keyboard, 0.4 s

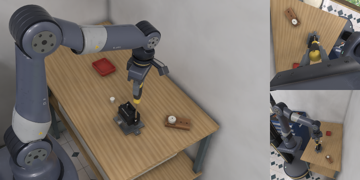R 38 759 782, -6 100 3, -39 0 -92, 31. Base. Camera 997, 2 70 71, 100 -4 0

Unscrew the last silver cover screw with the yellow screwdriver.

> s1 q13 x9
